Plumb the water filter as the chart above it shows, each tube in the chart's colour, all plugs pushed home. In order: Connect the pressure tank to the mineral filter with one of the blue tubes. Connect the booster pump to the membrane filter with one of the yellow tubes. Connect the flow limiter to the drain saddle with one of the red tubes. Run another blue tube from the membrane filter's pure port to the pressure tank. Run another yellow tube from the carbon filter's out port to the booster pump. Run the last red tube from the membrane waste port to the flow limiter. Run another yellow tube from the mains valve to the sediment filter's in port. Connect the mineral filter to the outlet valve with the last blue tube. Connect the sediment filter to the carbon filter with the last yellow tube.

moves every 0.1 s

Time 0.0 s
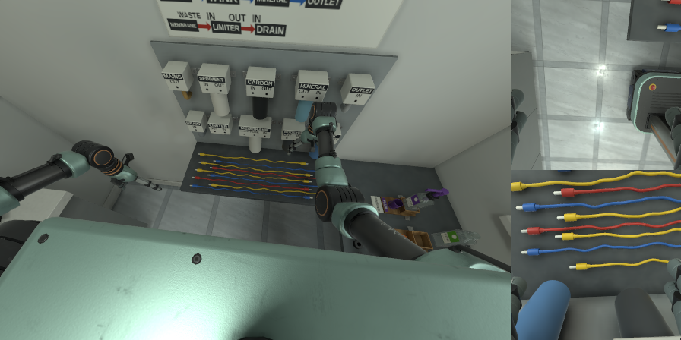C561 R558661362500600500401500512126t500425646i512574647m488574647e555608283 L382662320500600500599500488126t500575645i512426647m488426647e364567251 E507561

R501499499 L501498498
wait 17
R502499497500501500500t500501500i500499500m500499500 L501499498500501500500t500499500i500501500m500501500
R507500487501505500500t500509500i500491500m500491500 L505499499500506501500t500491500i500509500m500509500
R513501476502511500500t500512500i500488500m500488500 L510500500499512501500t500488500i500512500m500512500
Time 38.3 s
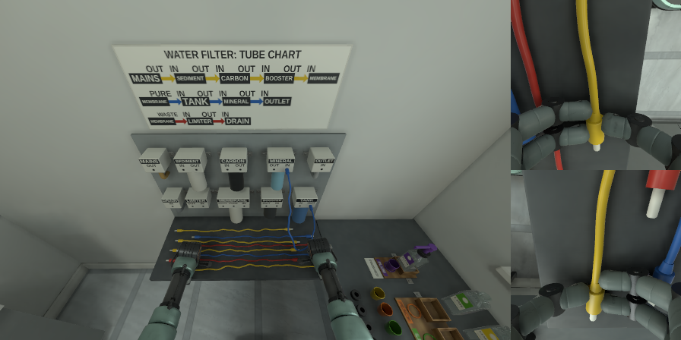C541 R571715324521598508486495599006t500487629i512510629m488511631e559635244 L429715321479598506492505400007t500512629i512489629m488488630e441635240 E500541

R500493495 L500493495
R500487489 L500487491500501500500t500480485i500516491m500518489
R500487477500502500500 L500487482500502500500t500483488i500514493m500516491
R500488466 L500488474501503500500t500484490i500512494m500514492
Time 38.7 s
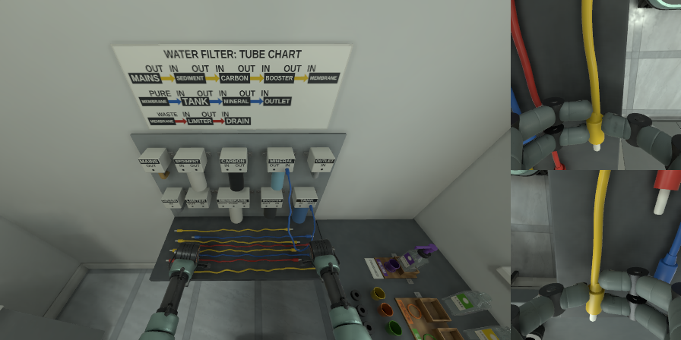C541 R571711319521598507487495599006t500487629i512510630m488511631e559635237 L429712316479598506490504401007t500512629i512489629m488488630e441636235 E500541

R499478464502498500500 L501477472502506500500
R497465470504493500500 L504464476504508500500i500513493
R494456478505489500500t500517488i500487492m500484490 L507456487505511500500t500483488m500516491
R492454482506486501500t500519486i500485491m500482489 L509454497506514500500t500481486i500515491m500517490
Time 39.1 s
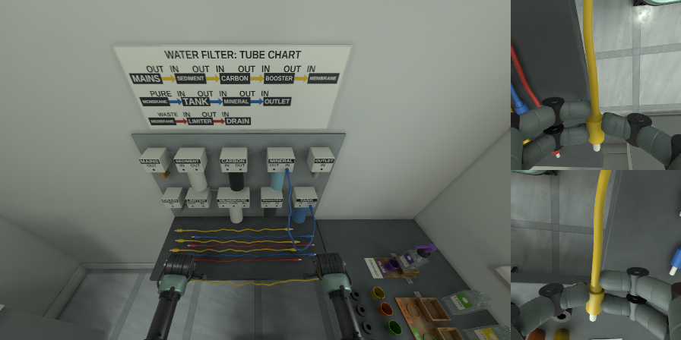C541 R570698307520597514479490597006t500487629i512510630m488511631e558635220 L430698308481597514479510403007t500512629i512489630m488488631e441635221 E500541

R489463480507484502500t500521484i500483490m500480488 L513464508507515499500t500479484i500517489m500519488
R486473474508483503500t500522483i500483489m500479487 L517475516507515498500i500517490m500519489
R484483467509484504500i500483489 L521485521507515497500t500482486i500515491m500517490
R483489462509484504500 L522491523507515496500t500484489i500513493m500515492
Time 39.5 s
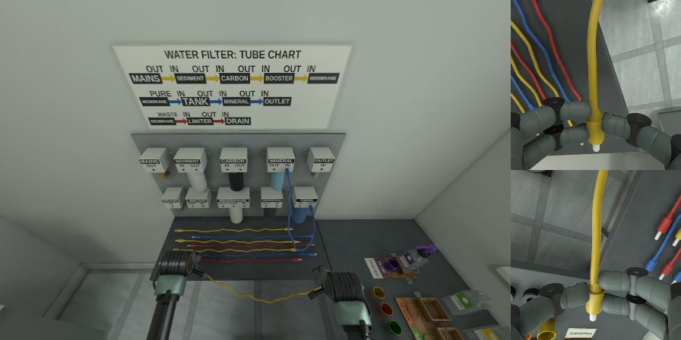C541 R564685296510595529457478587006t500487629i512510630m488510631e556629200 L438686314488595528458520412006t500512629i512489630m488488631e446634218 E500541

R483490457508484505500 L522494522507515495500
R482489453508484505500t500520485i500485491m500481488 L522493521508515495500
R483487450508484505500t500517489i500488493m500484491 L521493518507515495500
R483486453508485504500 L519493515506514495500
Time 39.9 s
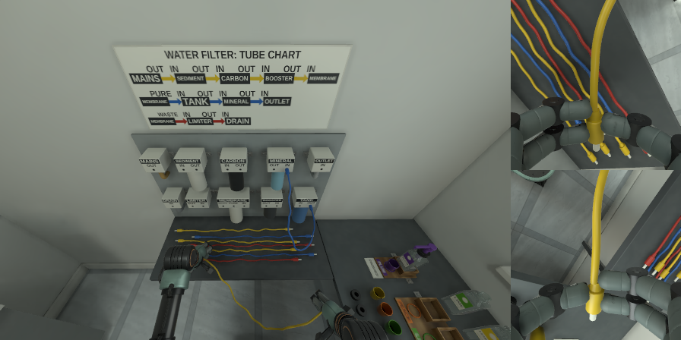C541 R556681278496591541440465572006t500487630i512510630m488510631e557612176 L447684323502592538441532426007t500512629i512489630m488488631e448635222 E500541

R481485469507484505500t500518487i500486492m500483490 L519492516506515495500
R479485490507484505500i500487492 L519491516506515495500
R477486512506483505500t500517489i500487493m500484491 L519492517505515495500
R476487527505482506500 L520492518505515494500
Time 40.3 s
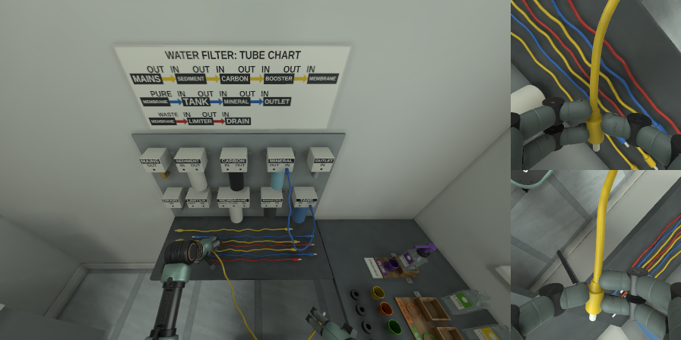C541 R547674272479585548428454551006t500487630i512510630m488510631e557603168 L456680331518588544429542443007t500512629i512489630m488488631e447635226 E500541

R476487540505483506500t500518487i500486492m500483490 L518492517505514494500
R476488545504484506500 L517492516505513494500
R476488548504484506500t500517488i500487492m500484490 L517492515504513495500
R477489549503485506500 L516492514503512495500
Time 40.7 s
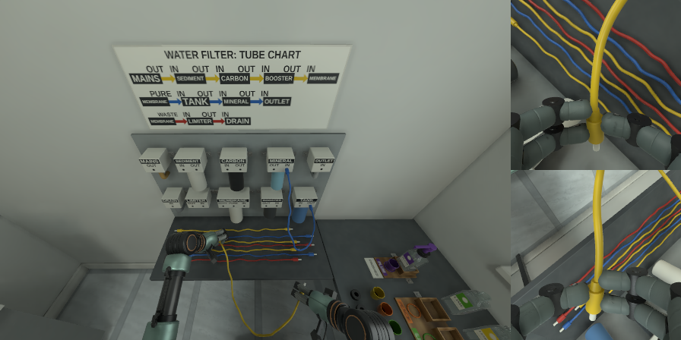C541 R536669290461580546422445529006t500487630i512510630m488510631e558620184 L464677337534583545424552461007t500512629i512489630m488488631e445636232 E500541

R479490549502486506500 L515492513503512495500
R480490549502486506500 L514493513503511495500
R480490550502486505500 L514493513503511495500
R480490550502487505500 L515492512502511495500
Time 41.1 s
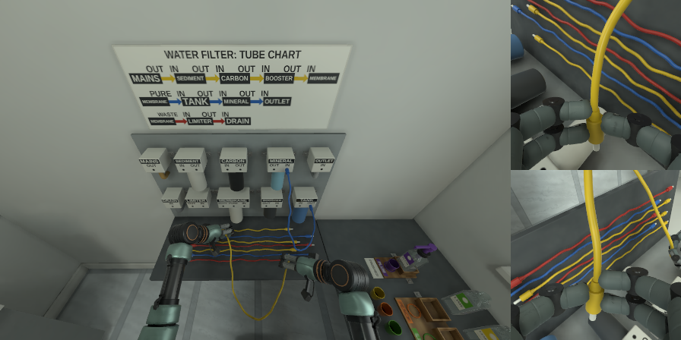C541 R527665312445575538423438511006t500487630i512510630m488510631e557633211 L471674343547578541422558477007t500512629i512489630m488488631e443635240 E500541

R480490550502487506500 L515492511502511494500
R480490550502488506500 L515492511502511494500
R481490550501488505500t500518487i500486492m500483490 L516491510502512494500
R483491549501489505500t500520485i500485490m500481488 L517490508502512494500
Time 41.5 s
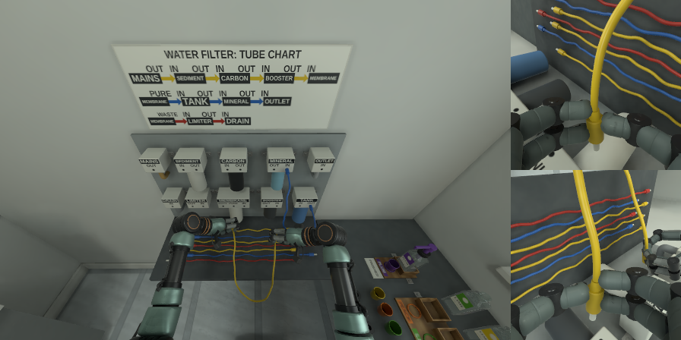C541 R518661333433569528427431496006t500487630i512510630m488510631e556635238 L478671348559573534425565492007t500512629i512489630m488488631e443634248 E500541

R485491551501490504500t500522483i500483489m500480487 L518489505502512494500
R489495548501493503500t500523482i500482488m500479486 L520489503501513494500
R494504539 L518491510501511495500
R499513529500499500500 L514495518501508496500
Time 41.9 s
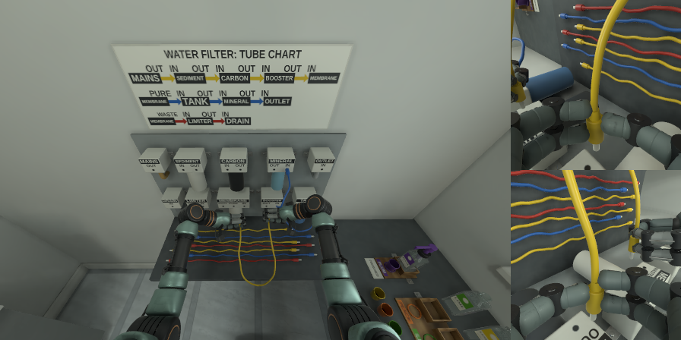C541 R513660353427565521432428487006t500487630i512510630m488510631e556630261 L486667351571567524430571506007t500512629i512489630m488488631e444632257 E500541

R501516516 L508498520500505498500
R501513507 L503500519
R500507501t500522483i500483489m500480487 L500500511
Rt500519487i500486492m500482490
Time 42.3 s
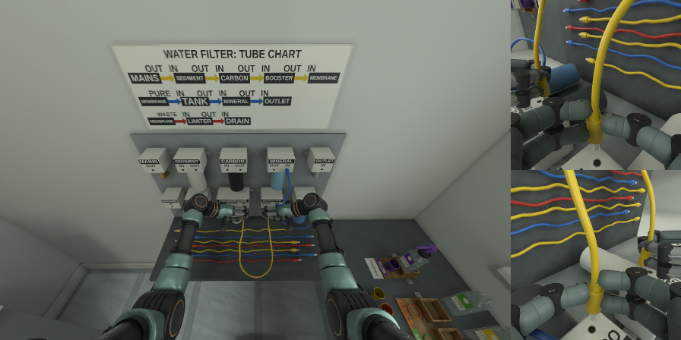C542 R513666358427566520432428487006t500487630i512510630m488510631e556628266 L489667358573565520432573509007t500512629i512489630m488488631e444628266 E500541

Rt500517488i500487493m500484491 L500499498
hold
Rm500484490
hold
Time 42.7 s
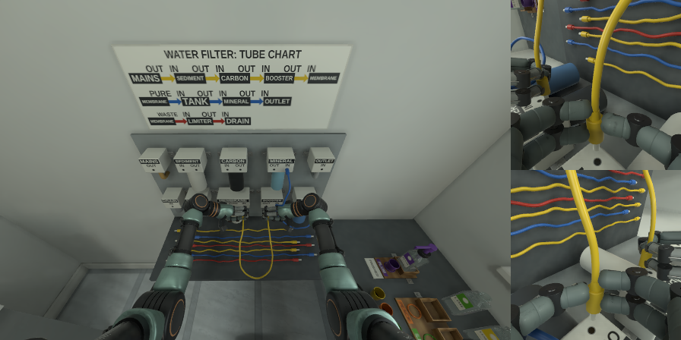C541 R513666358427566521432428487006t500487630i512510630m488510632e556628266 L489667359573565521432573509007t500512629i512489630m488488631e444628267 E500541

R500499499 L500500499
L500500499
hold
hold
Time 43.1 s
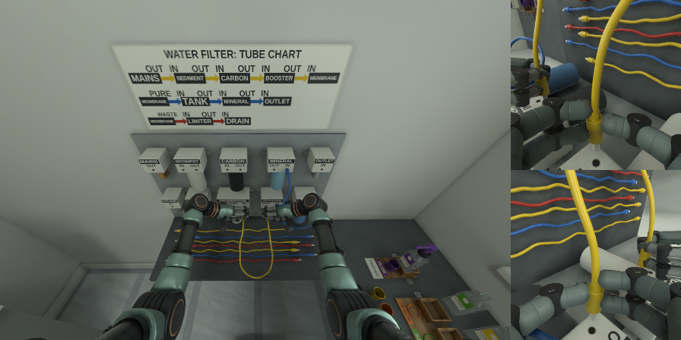C541 R513666358427566521432428487006t500487630i512510630m488510632e556628266 L489667359573565521432573509007t500512629i512489630m488488631e445628267 E500541

hold
hold
hold
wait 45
R500499500 L500498500
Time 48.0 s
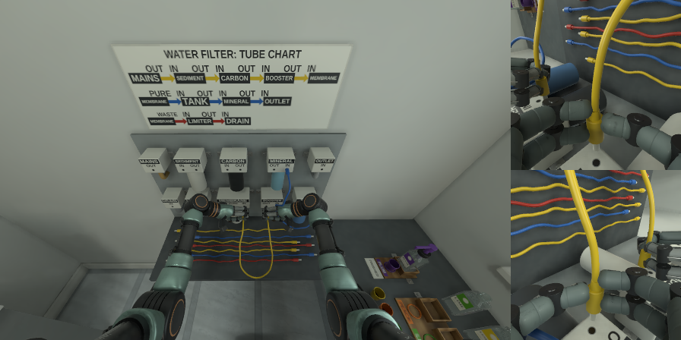C541 R513666358427566521432428487006t500487630i512510630m488510632e556628266 L489667359573565521432573509007t500512629i512489630m488488631e444628267 E500541

R501498506499499500500 L499497506499500500500
R501497512498498500500 L498495511498501500500
R501497512 L498496511
R499499508 L500499508
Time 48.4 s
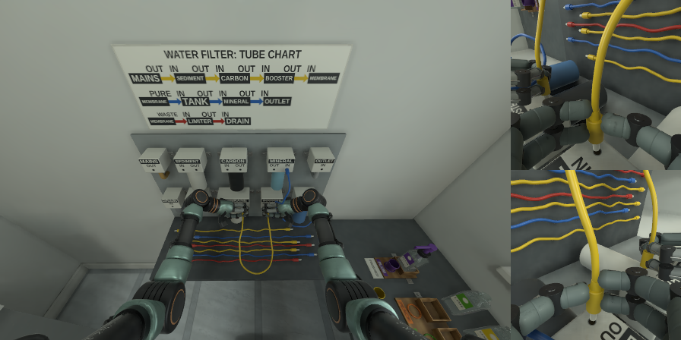C541 R513666362427566518432428487006t500487630i512510630m488510632e557625272 L488666363573566519432573508007t500512629i512489630m488488631e444625271 E500541

R498500504 L502501505
R498499502 L503499503
R499499502 L501499502
R500499504 L500499503
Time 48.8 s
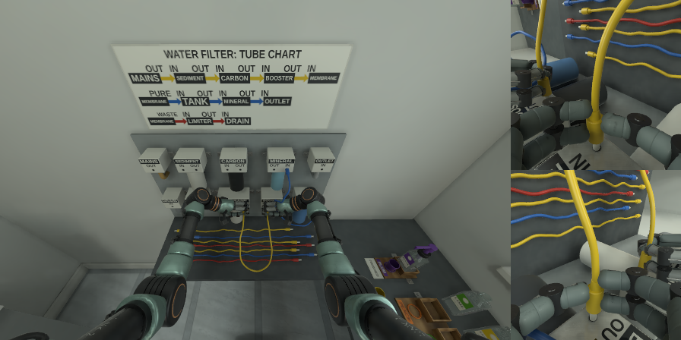C541 R513666364427566518432428487006t500487630i512510630m488510632e557624274 L489666365573566519432573508007t500512629i512489630m488488631e444624274 E500541

R500499506 L500499506
R500499507t500519487i500486492m500483490 L500499507
R500498506t500521485i500484490m500481488 L500498506t500482487i500515491m500517490
Rt500522483i500483489m500479487 Lt500480485i500516490m500519489
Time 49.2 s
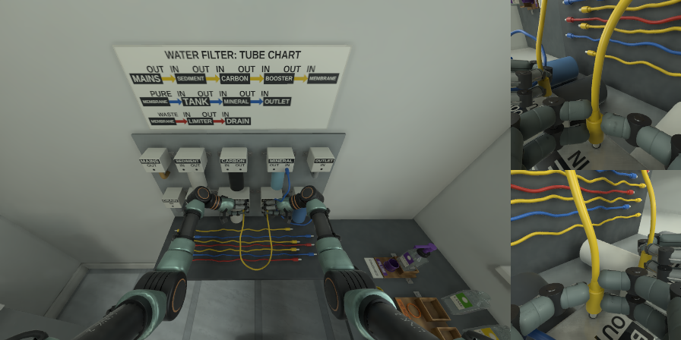C541 R513666367427566518432428487006t500487630i512510630m488510632e557622277 L489667367573566518432573508007t500512629i512489630m488488631e444623277 E500541

Rt500523482i500482488m500479486 L500499505t500478483i500518489m500520487
hold
hold
hold
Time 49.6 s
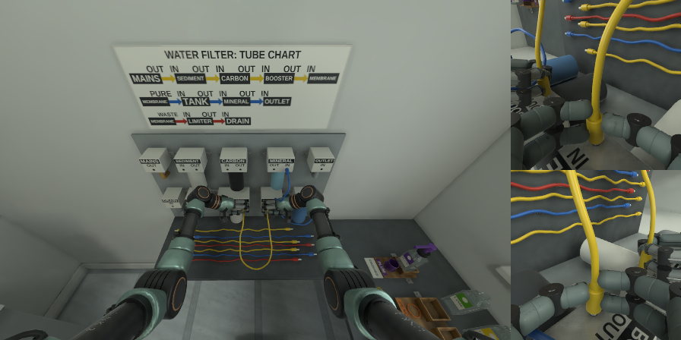C541 R513666367427566518432428488006t500487630i512509630m488510632e557622277 L489667367573566519432573508006t500512629i512490630m488488631e444622277 E500541

hold
R500498501
hold
hold
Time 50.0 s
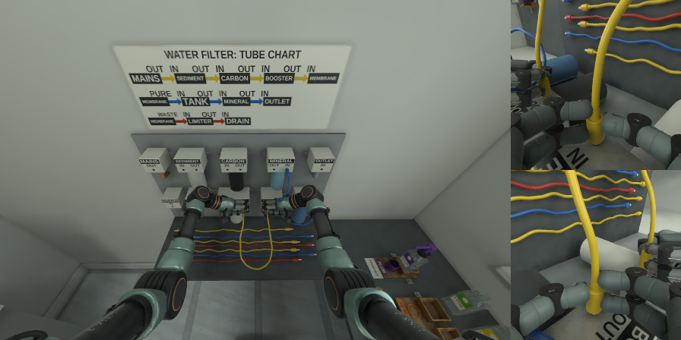C541 R513666367427566518432428487006t500487630i512509630m488510632e557622277 L489667367573566519432573508006t500512629i512490630m488488631e444622277 E500541

hold
R500498504 L500498505
R500498507 L500498508
R500498511 L499498512
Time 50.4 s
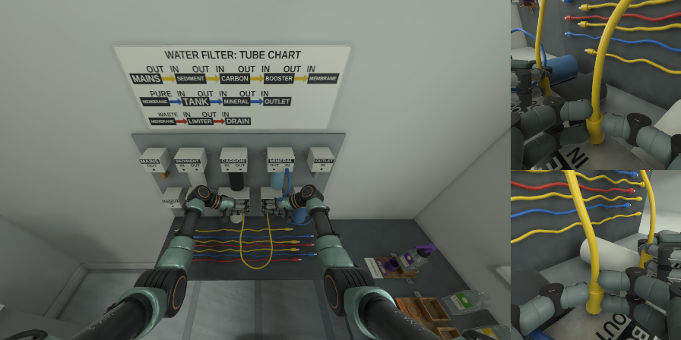C541 R513666368427566518432428488006t500487630i512509630m488510632e557621279 L489667368573566518432573508006t500512629i512490630m488488631e444622279 E500541

R500498516 L499498516
R500498519 L500498520
R500498520 L500498521
R500497520 L500498518
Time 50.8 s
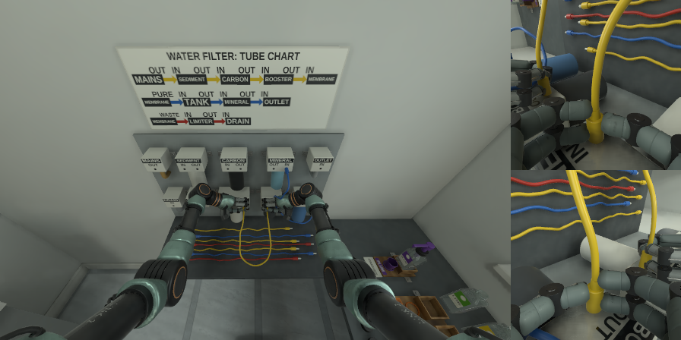C541 R513667372427566517432428488006t500487630i512509630m488510632e557618285 L489667372573566518432573508006t500512629i512490630m488488631e444619285 E500541

hold
hold
hold
hold
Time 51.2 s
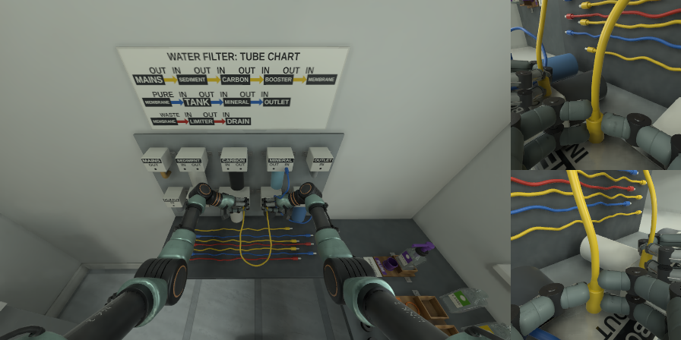C541 R513667373427566517432428488006t500487630i512509630m488510632e557618286 L489667373573566518432573508006t500512629i512490630m488488631e444619286 E500541

R500498510 L500499511
R500499505 L500499505
R500499502 L500499502
R500499500 L500499500
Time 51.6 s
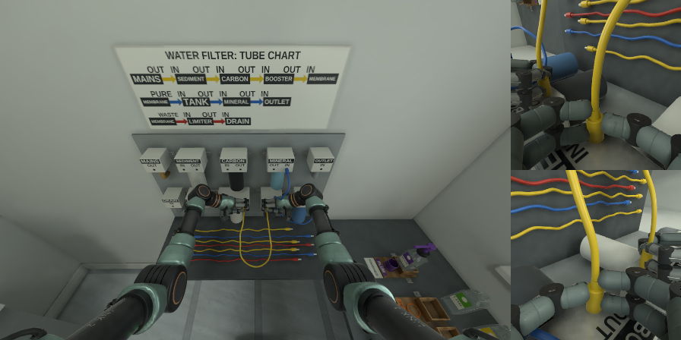C541 R513666369427566518432428488006t500487630i512509630m488510632e557620280 L489667370573566519432573508006t500512629i512490630m488488631e444621280 E500541

R500499500t500517487i500488492m500485490 L500499500t500484489i500512493m500514492
Rt500504496i500500498m500498496 Lt500497497i500501498m500502497
Rt500494500i500508500m500507498 Lt500507501i500493501m500494500
Rt500492501i500509501m500509499 Lt500508501i500491501m500493500
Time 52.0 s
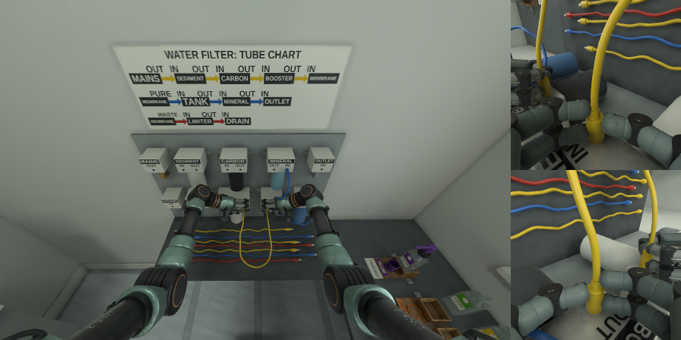C541 R513666368427566518432428488009t500486629i512512629m488512630e557621278 L489667369573566519432573508010t500514629i512487630m488487630e444621278 E500541

Rt500492501i500509501m500509500 Lt500508501i500492501m500493500
Rt500494500i500504501m500507501 Lt500504500i500496500m500496500
Lt500501500i500499500
R501498496 L500497496m500500501
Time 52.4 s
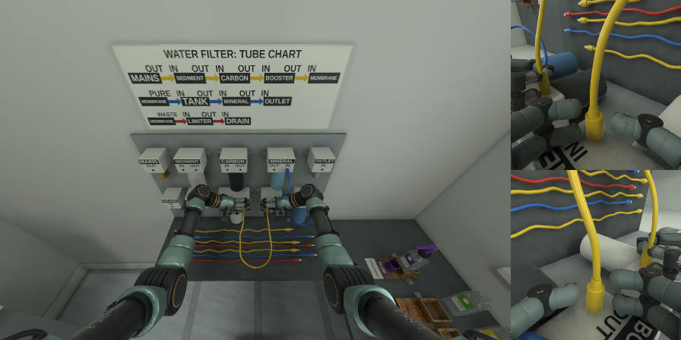C542 R513666368427566518432428487025t500478629i512519631m488521631e557621277 L489666368573566519432573508023t500521630i512480631m488480630e444621277 E500541

R504495491 L497495490t500499500m500501500
R507492483t500501500 L493493483
R510488472t500504499i500498499m500499499 L490490472
R513485463t500508497i500495498m500495498 L488489465
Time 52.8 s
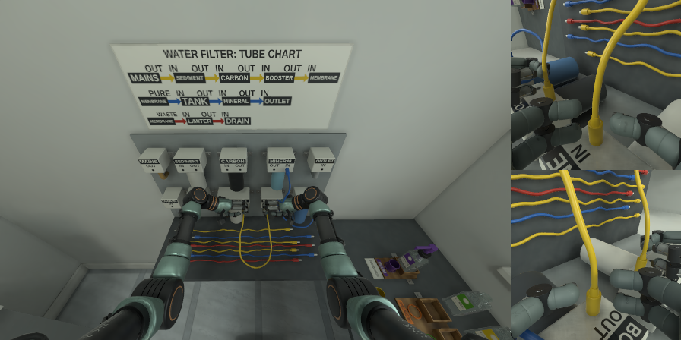C542 R515663361427566518432428487025t500479629i512519631m488522631e558625270 L486664362573566519432573508022t500520630i512481631m488481631e442626270 E500541

R518489455500504498500t500510496i500492497m500492497 L487493467500497501500
R521496450501508496500t500509496i500493497m500492497 L487499476500494503500
R523501449501511495500t500505499m500495499 L488504483500492504500
R524504450501512494500t500501501i500499500m500499500 L488506487499491504500
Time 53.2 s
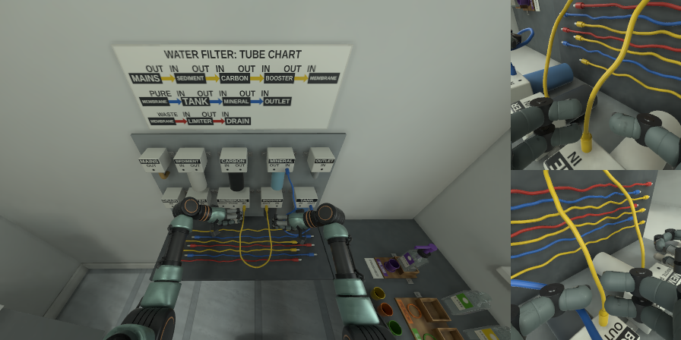C541 R524661342433570527427432494007t500489625i512511627m488514628e563634248 L480663352569569525429570503022t500520630i512481631m488481631e440631258 E500541

R524506451500512494500t500499502i500500501m500500501 L488507490499490504500
R524507450500512493500i500500502m500501502 L487508491499490505500
R524506451500513493500t500492503i500507503m500505503 L487508491499490505500
R525507450499514493500m500505502 L487509491499490505500
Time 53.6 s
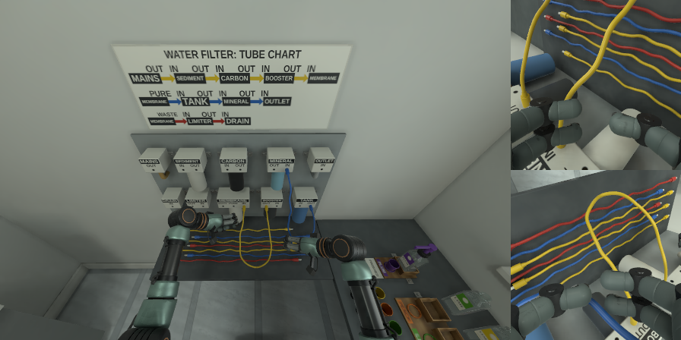C541 R535665321447576538421440509010t500487628i512513629m488515630e570634221 L475667348560573533425565491022t500520630i512481631m488481631e439634250 E500541

R525508450499513493500i500506501 L488509491499490505500
R524508451499513493500 L488508492498490505500
R524508452498514493500 L488508493498489505500
R524509452498514493500t500499500 L488509493498489505500
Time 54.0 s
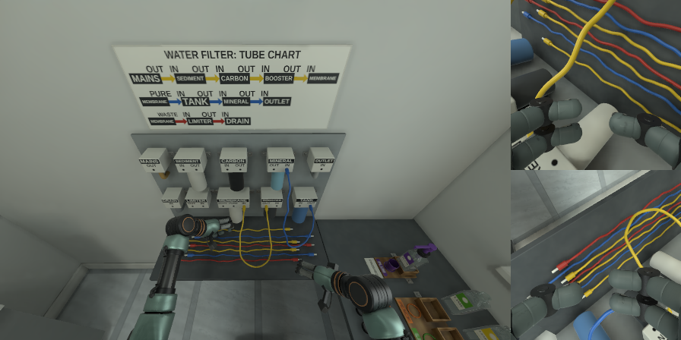C541 R546668301463581546419448526021t500481630i512518630m488519631e577625196 L469671345548578539422559478022t500520630i512481631m488481631e440635244 E500541

R525509452497514493500 L488509493498489505500
R526509452497515493500 L487510493497489505500
R528510454497515493500 L487510493497488505500
R529511458496516493500 L485511493497488505500
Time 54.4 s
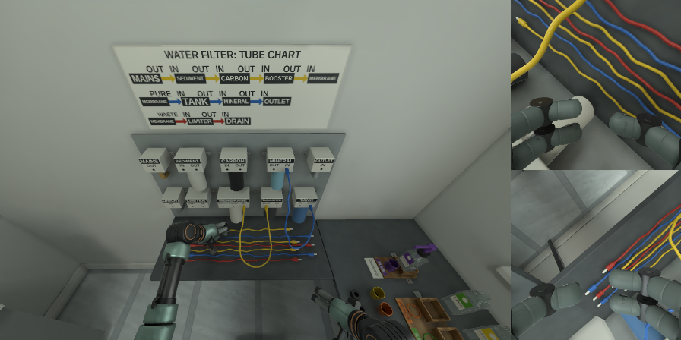C541 R557673281482586548422458546021t500480630i512519630m488519631e585608177 L463676343536583543424552462022t500520630i512481631m488481631e442636239 E500541

R531513463495517493500 L484512492497487505500
R531513471495517494500 L484512493496487506500
R533515478494518494500 L483512493495486506500
R535516486493518495500 L482513493495485505500
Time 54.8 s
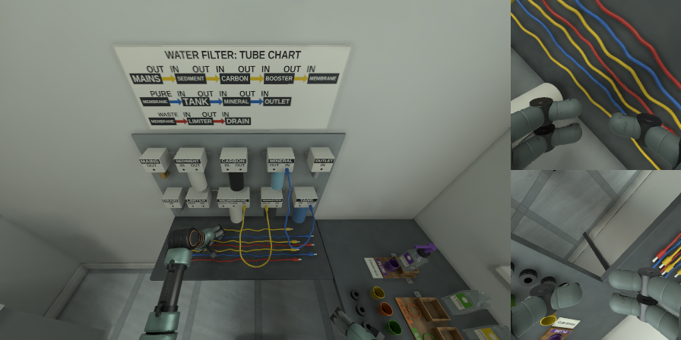C541 R572679268501590543433469567022t500480630i512519630m488519631e592597172 L456681340520588544429544445022t500520630i512481631m488481631e444636236 E500541

R535517497493517496500 L481514493495485505500
R535518507493517496500 L481514494494486505500
R537519519493518497500 L480514494494485505500
R536519529493517498500 L479514494494485505500
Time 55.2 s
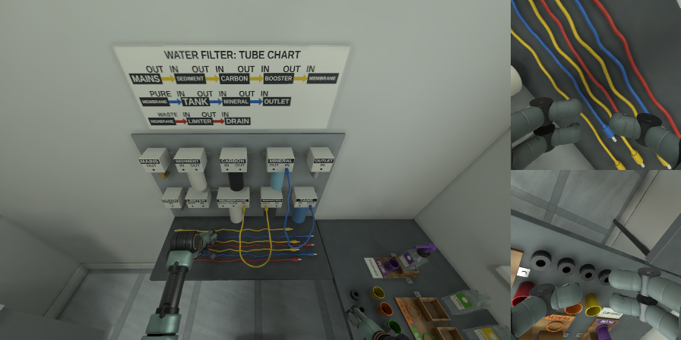C541 R587687270516594531451480585022t500480630i512519630m488519631e601602182 L447688337504592539440534427022t500520630i512481631m488481631e444636235 E500541

R533517536493514499500 L480513494494486504500
R530516541494513500500 L481512495494488503500
R526515544495511500500 L483511495495489503500
R523514545496509500500 L485509496496490503500
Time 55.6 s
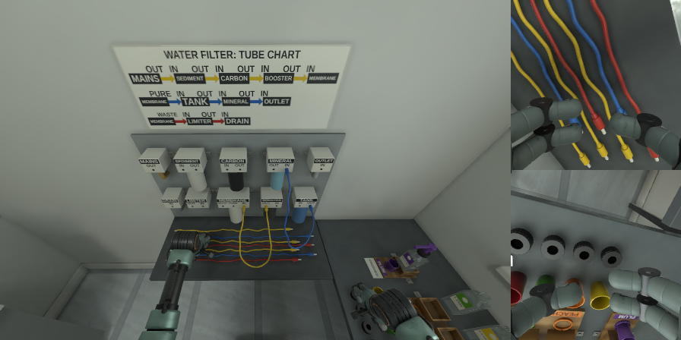C541 R601695287521596519469488594022t500480630i512519630m488519631e603615201 L439693335493595531454524415022t500520630i512481631m488481631e442636237 E500541

R520512543497508501500 L487507496496492502500
R517510539498507501500 L489506497497493501500
R514508533498505501500 L491505497497494501500
R509505525499503500500 L493503497498496501500
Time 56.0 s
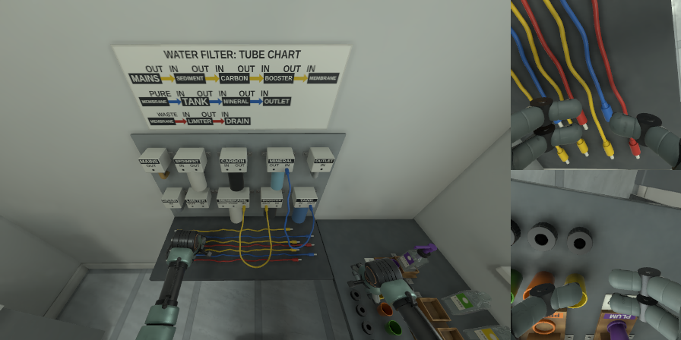C541 R609700303521597512479492597022t500480630i512519630m488519631e599624219 L434696333488596525463519409022t500520630i512481631m488481631e441635239 E500541

R505502514500502500500 L496501498
hold
R500498499
hold
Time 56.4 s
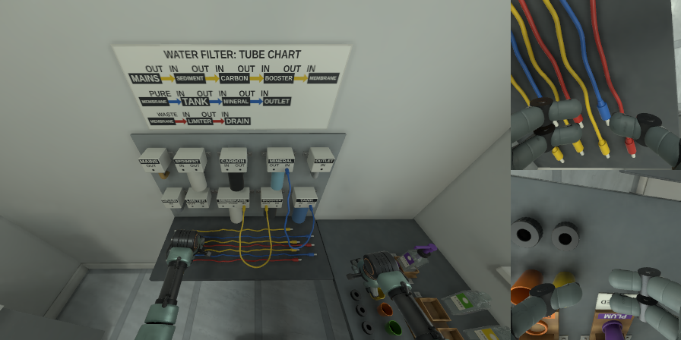C541 R610700307521597512481492598022t500480630i512519630m488519631e598625223 L433697333487596524465518408022t500520630i512481631m488481631e440635240 E500541

B500501500
B500510500
B500525500
B500540500
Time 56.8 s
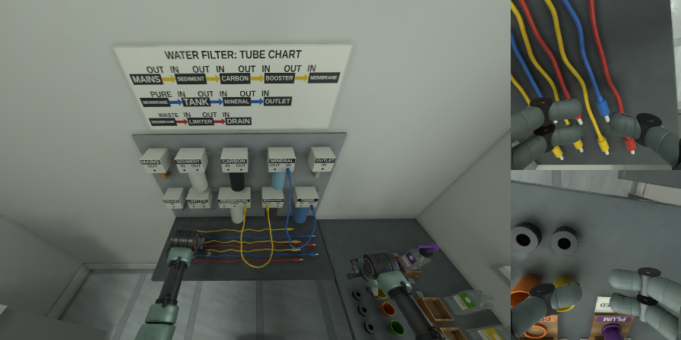C541 R609701307520597512481492598022t500480630i512519630m488519631e594625223 L431696333486596524464517408022t500520630i512481631m488481631e437635240 E500541

B500547500
B499546500
L499500499 B499536500
B500520500
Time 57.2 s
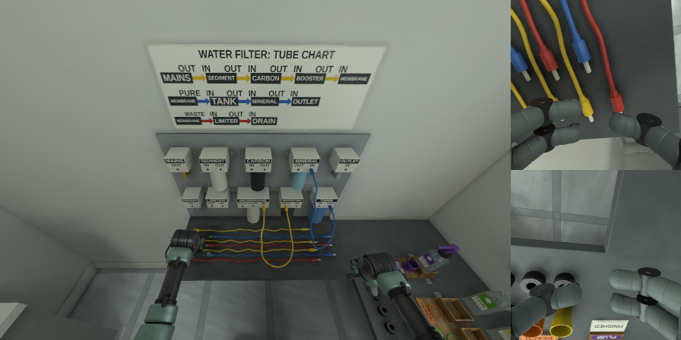C541 R612699307522597512481492598022t500480630i512519630m488519631e601625223 L435698333487596524465518408022t500520630i512481631m488481631e444635240 E500541

hold
hold
hold
hold
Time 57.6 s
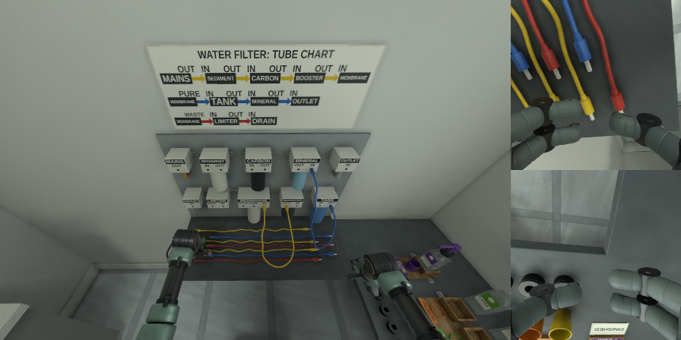C541 R610701307521597512481492598022t500480630i512519630m488519631e596625223 L433697333486596524464518408022t500520630i512481631m488481631e439635240 E500541

hold
hold
hold
hold
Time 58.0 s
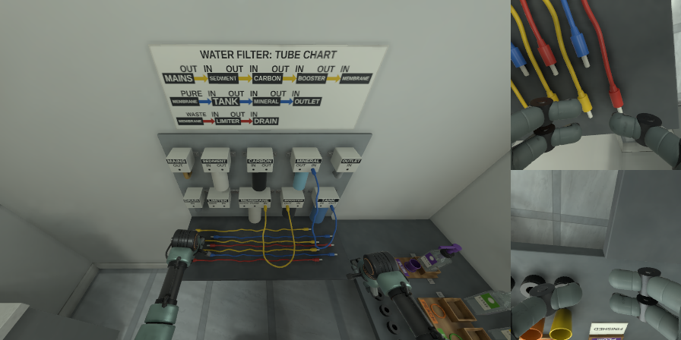C541 R611700307521597512481492598022t500480630i512519630m488519631e599625223 L434697333487596524465518408022t500520630i512481631m488481631e442635240 E500541

hold
R502500500 L500499499
R507502506499503500500 L497501498499497500500
R514505514498505500500 L493504497497494500500
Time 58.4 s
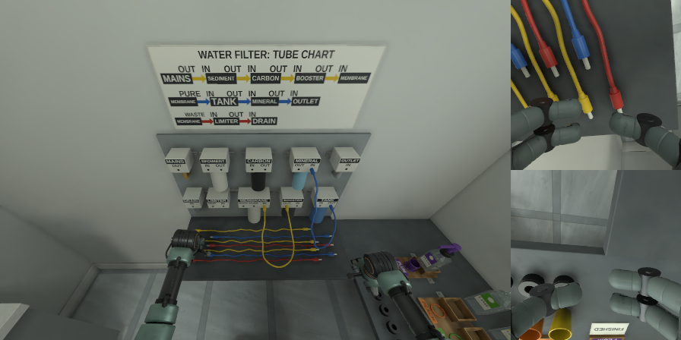C541 R612701309521597511482493598022t500480630i512519630m488519631e598626225 L433697333486596523466517408022t500520630i512481631m488481631e440635240 E500541

R513509527498506501500 L486506496496491501500
R507511537498505501500 L480506494495489502500
R491510538499503500500 L479507493494489502500
R474507533 L481508494494490502500
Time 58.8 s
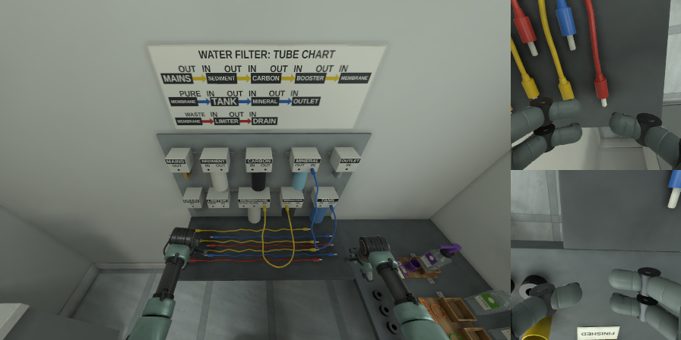C541 R614706322520598507489496599022t500480630i512519630m488519631e591628242 L426700330481597513480509403022t500520630i512481631m488481631e436635243 E500541

R460505523 L486509496496493501500
R453503513 L493509498498495500500
R450502506 L498510500499497500500
R453501503 L500510502
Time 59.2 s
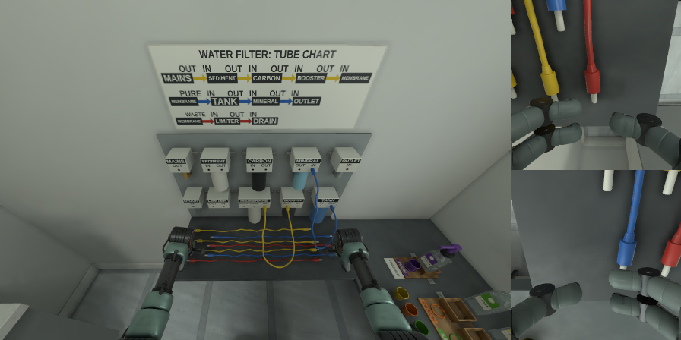C541 R596708330521598507489495599022t500480630i512519630m488519631e577632249 L422705330480598507488505401022t500520630i512481631m488481631e435634247 E500541

R458502501 L501508503
R463501501 L502507502
R471500500 L502505501
R479500499 L501504501500499500500
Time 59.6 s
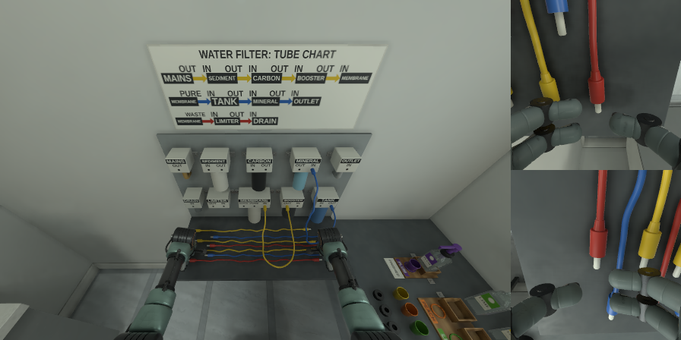C541 R580709331521598507489495599022t500480630i512519630m488519631e566634249 L423708331479598507488505401022t500520630i512481631m488481631e436634249 E500541

R489500498
L500499499500500500500
hold
hold
